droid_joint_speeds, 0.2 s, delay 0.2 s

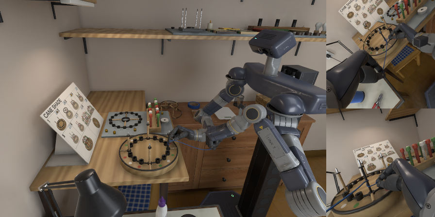R joints 23 34 -98 103 -58 -81 140, 501 33 61, 82 48 -31, 57 -67 48, 0, tips 11 42 125, 18 49 125, 6 45 64, -11 43 56, -22 41 51. L joints 74 71 -53 137 83 -95 36, 339 191 132, -1 -11 -99, -94 33 -3, 0, tips 15 -41 125, 17 -51 125, 6 -45 63, -10 -43 56, -22 -42 50. Torso joints 559. Base. Camera 634 833 639, -10 -89 -44, -99 10 3

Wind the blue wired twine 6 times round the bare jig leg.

[0.02, 0.00, -0.01, 0.00, 0.00, 0.01, 0.01, 1.00, 0.000, 0.000, 0.000, 0.000, 0.000, 0.000, 0.000, 0.000, 0.000, 0.000, 0.000, 0.000, 0.000, 0.000, 0.000, 0.26, -0.43, -0.41, -0.49, -0.51, 0.29, -0.96, 1.00, 0.000, 0.000, 0.000, 0.000, 0.000, 0.000, 0.000, 0.000, 0.000, 0.000, 0.000, 0.000, 0.000, 0.000, 0.000, 0.001, 0.000, 0.000, 0.00]
